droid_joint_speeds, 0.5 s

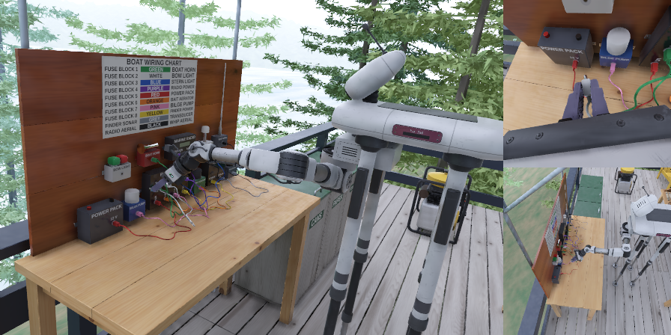R joints -87 108 96 99 102 45 -44, 796 372 203, 66 25 -71, 35 -94 0, 13. Torso joints 613. Base. Camera -112 1384 732, 44 -85 -30, -87 -49 11

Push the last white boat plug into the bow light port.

[0.41, -0.28, -0.29, -0.94, -0.78, 0.23, 1.59, 1.00, 0.000, 0.000, 0.000, 0.000]
